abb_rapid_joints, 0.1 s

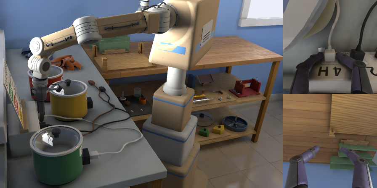R joints 113 47 -126 62 -78 19 54, 450 -510 211, 5 -5 -100, 65 76 0, 58, tips 0 -37 146, 0 37 146. L joints 87 56 -120 53 -58 15 52, 402 590 52, 6 4 -100, -76 65 -1, 34, tips 0 25 146, 0 -25 147. Torso joints 589. Base. Camera -421 1414 738, 36 -82 -45, -90 -43 6
T_ROB_R: MoveAbsJ [113.4,47.1,-125.8,62.4,-78.4,18.9,53.6], vmax, fine, tool0;
T_ROB_R: g_MoveTo 57.9;
T_ROB_R: Set_thumb [0.0,-37.3,146.1];
T_ROB_R: Set_index [0.0,37.2,146.4];
T_ROB_L: MoveAbsJ [87.0,55.9,-120.1,52.6,-58.3,15.0,52.3], vmax, fine, tool0;
T_ROB_L: g_MoveTo 33.7;
T_ROB_L: Set_thumb [0.0,25.2,145.8];
T_ROB_L: Set_index [0.0,-25.1,146.6];
Set_torso [588.6];
Set_base [0.0,0.0,0.0];

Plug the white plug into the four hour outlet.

T_ROB_R: MoveAbsJ [113.4,47.2,-125.8,62.4,-78.4,18.9,53.7], vmax, fine, tool0;
T_ROB_R: g_MoveTo 58.1;
T_ROB_R: Set_thumb [0.0,-37.5,146.1];
T_ROB_R: Set_index [0.0,37.0,147.1];
T_ROB_L: MoveAbsJ [87.0,56.0,-120.1,52.8,-58.3,14.9,52.3], vmax, fine, tool0;
T_ROB_L: g_MoveTo 40.9;
T_ROB_L: Set_thumb [0.0,29.1,145.8];
T_ROB_L: Set_index [0.0,-28.5,146.7];
